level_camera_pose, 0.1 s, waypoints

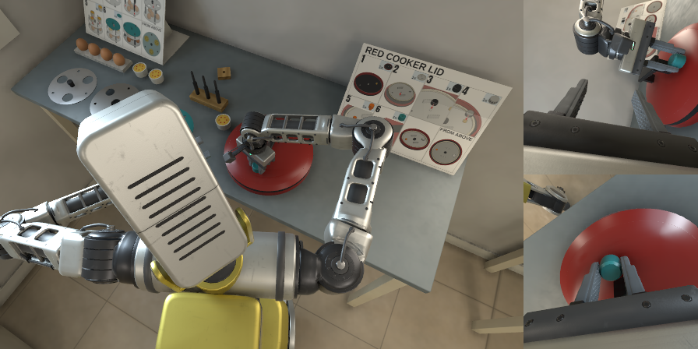R -39 883 487, 0 100 0, -72 0 70, 31. L -185 755 474, 89 -10 45, 9 99 4, 68. Base. Camera 957, -2 89 46, 100 3 0
R490721372500600500428500570031 L454689369589490545509599504068 B500500500

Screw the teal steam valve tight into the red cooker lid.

R490721372500600500451500587028 L454689369588490546510599503068
